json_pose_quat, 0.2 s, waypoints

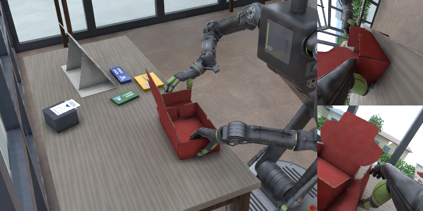R 468 -184 85, 50 23 -83, 85 2 52, 80, tips 17 -1 124, 21 95 125, 4 94 125, -13 95 122, -28 96 107. L 521 130 19, 52 -17 -84, 9 99 -14, 5, tips 11 -35 123, 20 -55 123, 3 -56 126, -12 -60 121, -28 -61 109. Base. Camera 1037 1166 975, -28 -80 -54, -93 37 -7
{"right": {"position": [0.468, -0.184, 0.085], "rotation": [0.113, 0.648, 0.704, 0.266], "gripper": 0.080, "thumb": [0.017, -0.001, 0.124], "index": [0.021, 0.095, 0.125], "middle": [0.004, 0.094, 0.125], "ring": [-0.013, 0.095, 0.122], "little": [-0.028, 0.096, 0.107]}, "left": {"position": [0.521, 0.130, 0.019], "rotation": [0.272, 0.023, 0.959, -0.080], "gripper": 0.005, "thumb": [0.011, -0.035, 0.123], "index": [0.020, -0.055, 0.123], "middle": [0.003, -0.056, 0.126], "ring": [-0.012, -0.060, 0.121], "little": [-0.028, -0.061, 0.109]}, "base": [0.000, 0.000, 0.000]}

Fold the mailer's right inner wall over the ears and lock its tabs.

{"right": {"position": [0.465, -0.205, 0.056], "rotation": [0.070, 0.659, 0.674, 0.326], "gripper": 0.079, "thumb": [0.024, 0.000, 0.125], "index": [0.021, 0.094, 0.125], "ring": [-0.013, 0.094, 0.122], "little": [-0.028, 0.095, 0.106]}, "left": {"position": [0.519, 0.131, -0.001], "rotation": [0.274, 0.028, 0.958, -0.077], "gripper": 0.000, "thumb": [0.016, -0.046, 0.120], "index": [0.020, -0.053, 0.123], "middle": [0.004, -0.049, 0.123], "ring": [-0.012, -0.060, 0.120], "little": [-0.027, -0.060, 0.109]}}
